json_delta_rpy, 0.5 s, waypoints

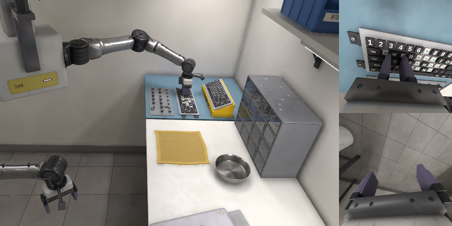R 561 -81 694, 0 0 -100, 0 -100 0, 94. L 244 810 777, 3 -2 -100, 85 -53 3, 23. Camera 1301 -225 1591, -63 55 -55, 61 79 9

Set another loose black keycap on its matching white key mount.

{"right": {"position": {"x": -0.3, "y": -2.5, "z": 1.1}, "rotation": {"roll": -0.1, "pitch": 0.0, "yaw": 0.0}}, "left": {"position": {"x": -33.1, "y": -44.5, "z": 15.8}, "rotation": {"roll": 1.2, "pitch": 1.5, "yaw": -0.5}, "grip": 0.26}}
